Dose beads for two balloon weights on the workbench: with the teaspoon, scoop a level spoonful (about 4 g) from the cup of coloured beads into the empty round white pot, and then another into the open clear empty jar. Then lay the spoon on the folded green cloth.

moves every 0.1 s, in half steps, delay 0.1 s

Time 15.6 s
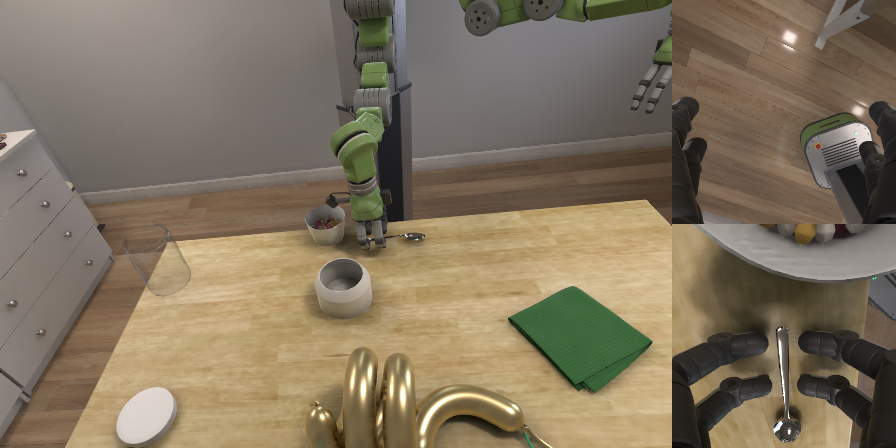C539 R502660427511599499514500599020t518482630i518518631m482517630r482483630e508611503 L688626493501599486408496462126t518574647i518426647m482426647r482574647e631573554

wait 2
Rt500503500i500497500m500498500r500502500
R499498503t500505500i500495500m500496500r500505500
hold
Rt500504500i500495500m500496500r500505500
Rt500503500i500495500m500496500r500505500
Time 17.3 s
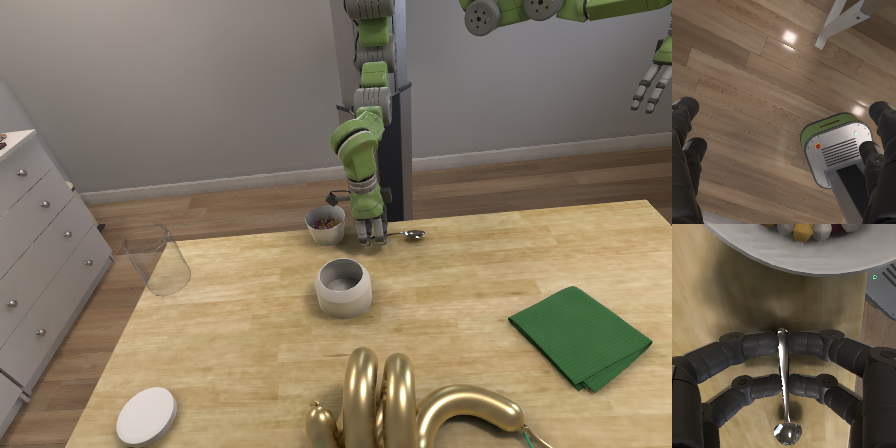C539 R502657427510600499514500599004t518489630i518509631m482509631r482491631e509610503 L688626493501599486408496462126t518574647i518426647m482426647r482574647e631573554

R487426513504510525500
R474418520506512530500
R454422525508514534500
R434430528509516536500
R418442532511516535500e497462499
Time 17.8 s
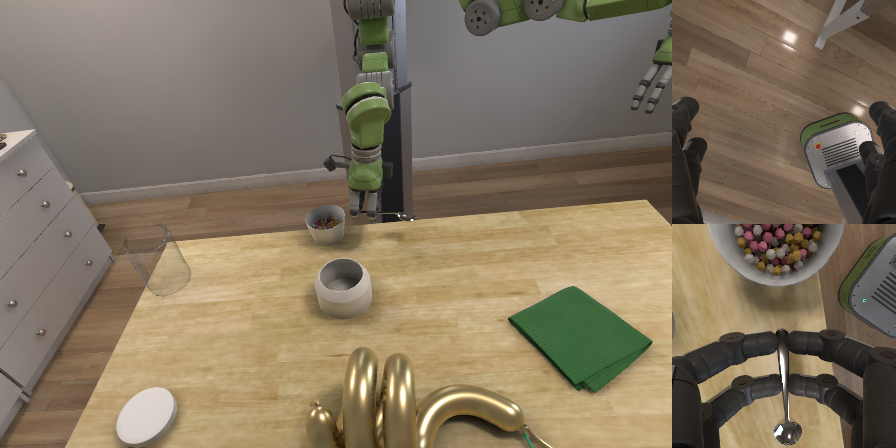C539 R495638432486599503524500597004t518489630i518509630m482509631r482491631e510598503 L688626493501599486408496462126t518574647i518426647m482426647r482574647e631573554

R409450532510514533500e493478495
R405460534511514530500e490488494
R404466532512514532500e489494492 Le504506498
R406472531512514532500e490496489
R408476530513512531500e488500488
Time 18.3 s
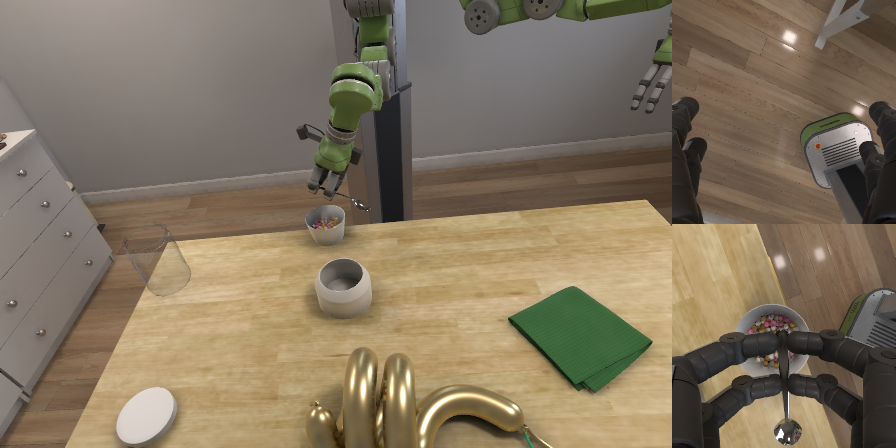C539 R471627439461591515536501593004t518489630i518509630m482509631r482491631e508594502 L688626493501599486408496462126t518574647i518426647m482426647r482574647e631574554

R418482528512512528500
R429490524510510524500
R448494517507508519500
R468496512506506513500
R484498508
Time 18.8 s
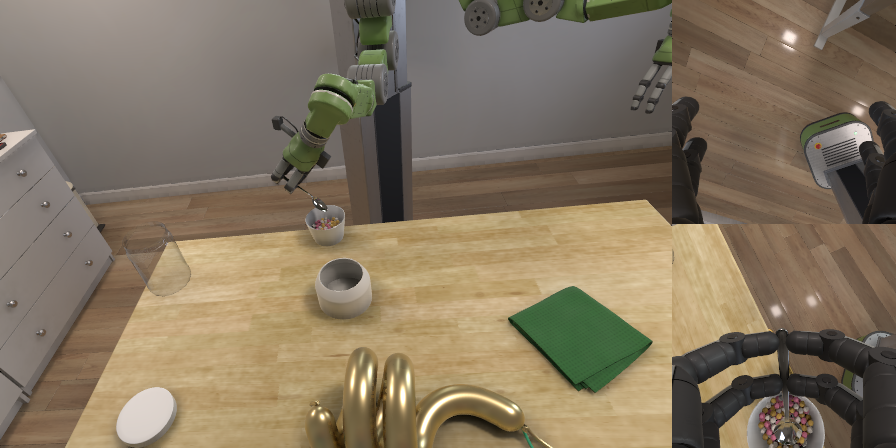C539 R454623445446580526544501590004t518489630i518509630m482509631r482491631e506595500 L688626493501599486408496462126t518574647i518426647m482426647r482574647e631574554

hold
hold
hold
R501504502501500502500
R499512503i500495498m500495496
R499524503501500502500
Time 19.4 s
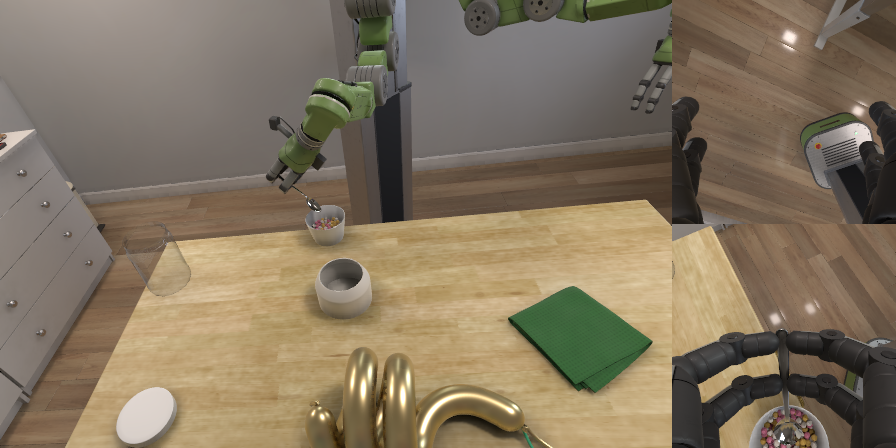C539 R452624445444578528545501589004t518489630i518509630m482509631r482491631e506596500 L688626493501599486408496462126t518574647i518426647m482426647r482574647e631573554

R499532503501500502500
R503536501502498504500
R504534500500500504500
R509530500
R513526498501500502500
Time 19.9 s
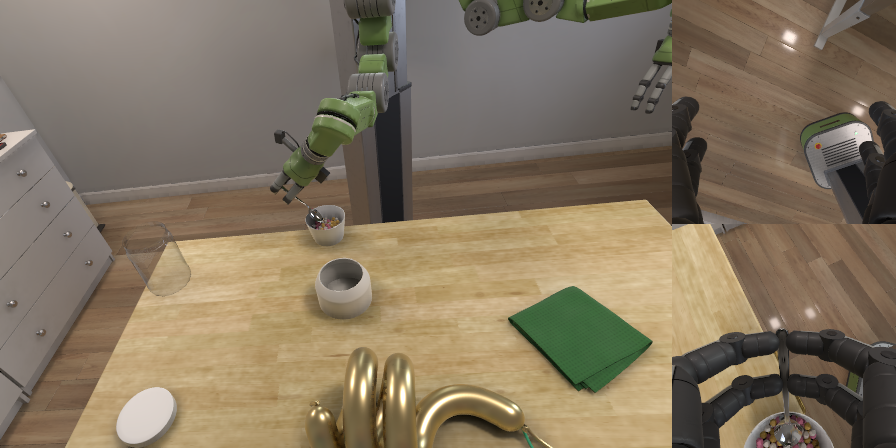C539 R452632445442576529545501589004t518490630i518509631m482509630r482491631e506601500 L688626493501599486408496462126t518574647i518426647m482426647r482574647e631573554

R513524496
R513522496499500498500
R515518495496500493500
R516514496495500489500
R513512496491500487500
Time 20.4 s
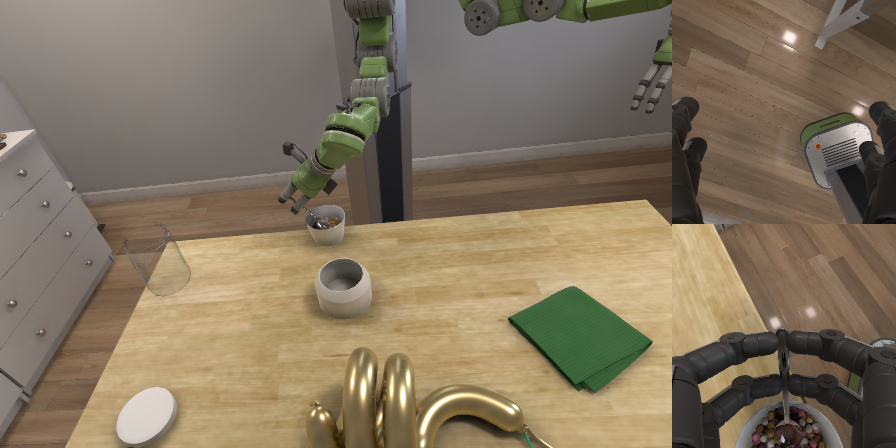C539 R456638443443577528545501589004t518490630i518509631m482510630r482491631e507604500 L688626493501599486408496462126t518574647i518426647m482426647r482574647e631574554

R512512496490500485500
R510510497491500482500
R508506498490500480500
R504504500489500479500
R501502502488500477500
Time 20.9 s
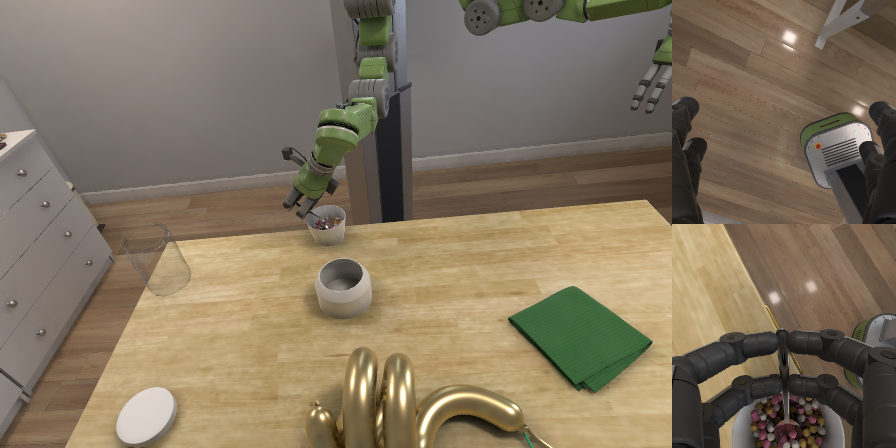C539 R459641442454586523545501589004t518490630i518509631m482510630r482491631e506605501 L688626493501599486408496462126t518574647i518426647m482426647r482574647e631574554

R498500505488500475500t500502499
R494500505487500473500
R492502506486500471500
R490504507484500468500
R487504509484500468500e479492511 Le502502499
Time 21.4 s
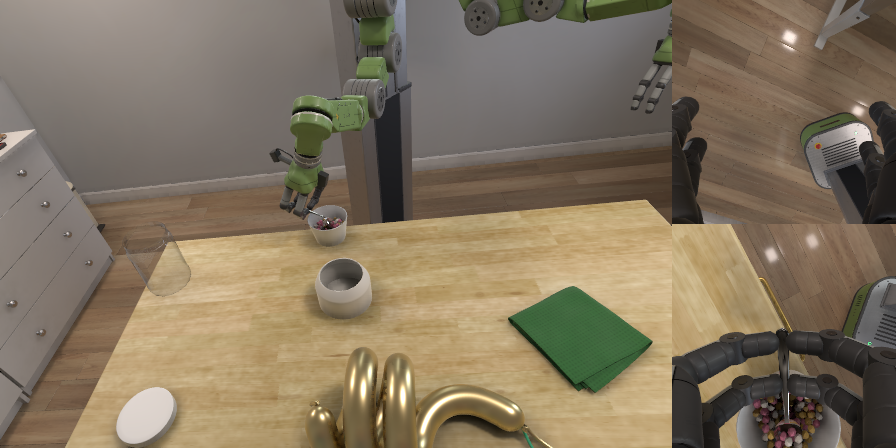C539 R459642442475596513546500589004t518489630i518509631m482509630r482491631e502605502 L688626493501599486408496462126t518574647i518426647m482426647r482574647e631573554

R485504510484500468500
R483504511484500468500
R481506512484500468500
R481510512484500468500
R485512510485500470500
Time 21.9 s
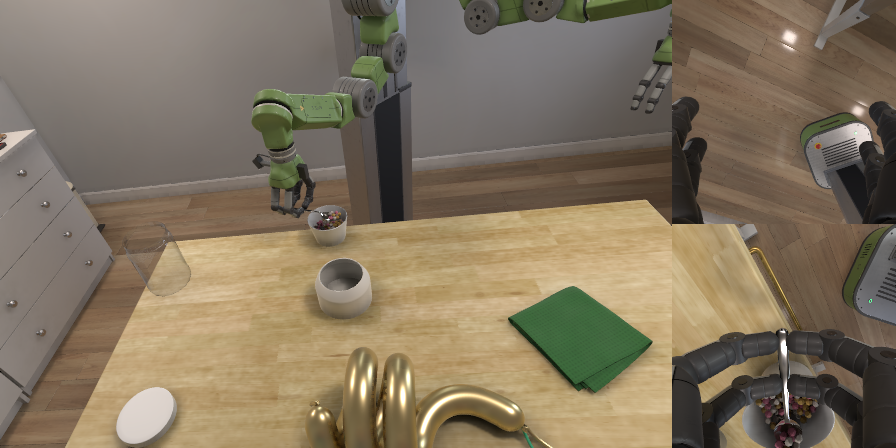C539 R456645443506600497546499589004t518489630i518509631m482509630r482491631e495604505 L688626493501599486408496462126t518574647i518426647m482426647r482574647e631574554

R489510510488500475500
R494506505489500483500
R498502505494500492500
hold
R500498504
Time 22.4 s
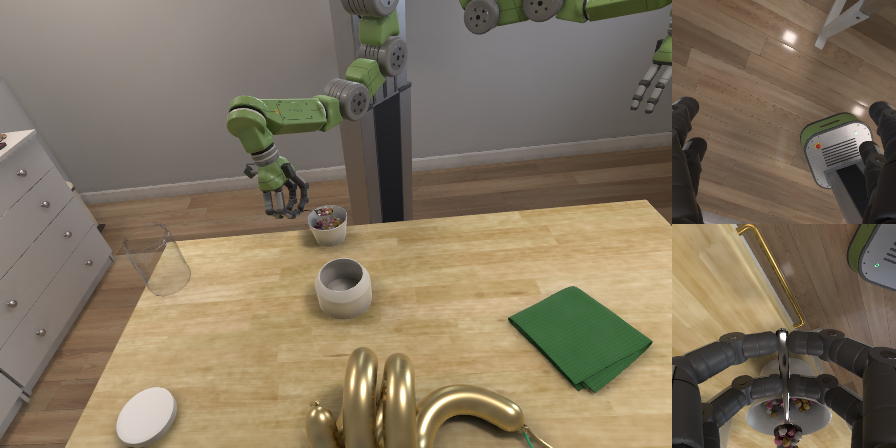C539 R454647444522597489545500589004t518489630i518509631m482509630r482491631e491605506 L688626493501599486408496462126t518574647i518426647m482426647r482574647e631574554

R499498503500500500500
hold
hold
R501496497
R502492490500498500500
